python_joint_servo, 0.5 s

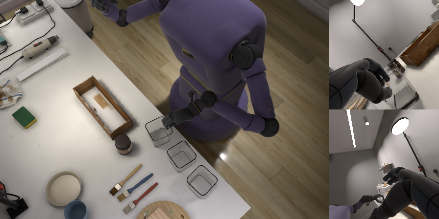R joints 62 34 19 104 124 -92 36, 467 -294 313, -43 87 -24, 76 50 43, 83, tips 17 -11 104, 26 92 107, 7 92 107. L joints 51 59 -32 139 -158 66 -127, 582 239 91, 53 -10 -84, -82 16 -54, 14, tips 17 -25 106, 26 -55 106, 7 -55 106. Torso joints 121. Camera 951 667 1249, -30 -38 -87, -77 64 -1
right.servo_j([1.085, 0.600, 0.340, 1.813, 2.163, -1.601, 0.625])
right.gripper.move(0.083)
right.move_thumb(0.017, -0.011, 0.104)
right.move_index(0.026, 0.092, 0.107)
right.move_middle(0.007, 0.092, 0.107)
left.servo_j([0.899, 1.036, -0.554, 2.423, -2.764, 1.149, -2.217])
left.gripper.move(0.014)
left.move_thumb(0.017, -0.025, 0.106)
left.move_index(0.026, -0.055, 0.106)
left.move_middle(0.007, -0.055, 0.106)
torso.move(0.121)

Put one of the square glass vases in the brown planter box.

left.gripper.move(0.000)
left.move_thumb(0.017, -0.033, 0.106)
left.move_index(0.026, -0.046, 0.106)
left.move_middle(0.007, -0.046, 0.106)
